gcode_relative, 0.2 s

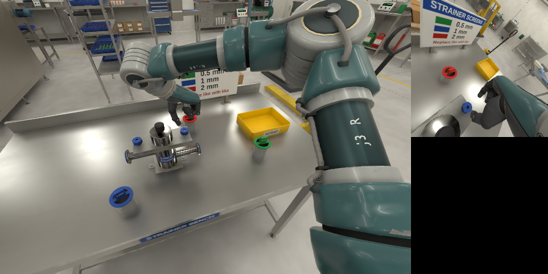R 572 -101 192, 1 0 -100, 39 -92 1, 22, tips 15 21 124, 15 72 125, 6 44 75, -10 40 66, -21 39 60. Base. Camera 133 -28 517, 70 -23 -68, -31 -95 0

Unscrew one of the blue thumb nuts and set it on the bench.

G91 G1 X-0.2 Y2.3 Z-15.4
